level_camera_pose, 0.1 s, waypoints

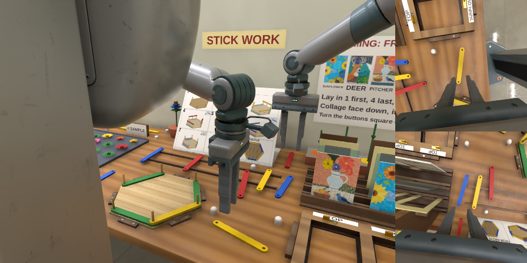R 293 318 780, 0 100 0, -90 0 44, 36. L 66 355 523, -1 100 0, -46 -1 -89, 31. Base. Camera 440, 0 32 95, 100 1 0
R573580445500600500410500544036 L517589381499600500454499411031 B500500500

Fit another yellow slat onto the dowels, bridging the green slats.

L523593377500600500437500423028
